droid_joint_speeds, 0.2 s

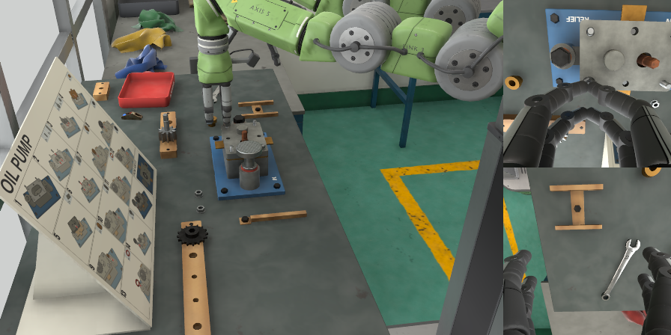R joints 33 -13 93 32 122 145 89, 445 -432 111, 0 0 -100, 100 1 0, 126, tips 18 -74 147, 18 74 146, -18 74 147, -18 -75 147. L joints -38 37 43 22 46 -127 -6, 540 -163 94, 0 -1 -100, -1 100 -1, 0, tips 18 7 145, 18 -6 146, -18 -5 146, -18 5 145. Torso joints 820. Base. Camera 584 834 606, -10 -84 -54, -99 12 -2

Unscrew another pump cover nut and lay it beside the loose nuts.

[0.00, 0.01, -0.01, 0.00, 0.00, 0.00, 0.00, 0.00, 0.000, 0.000, 0.000, 0.000, 0.000, 0.000, 0.000, 0.000, 0.000, 0.000, 0.000, 0.000, -0.01, 0.04, -0.09, 0.07, 0.03, -0.03, -0.43, 1.00, 0.000, 0.070, 0.030, 0.000, -0.105, 0.050, 0.000, -0.105, 0.050, 0.000, 0.099, 0.050, 0.000, 0.000, 0.000, 0.00]
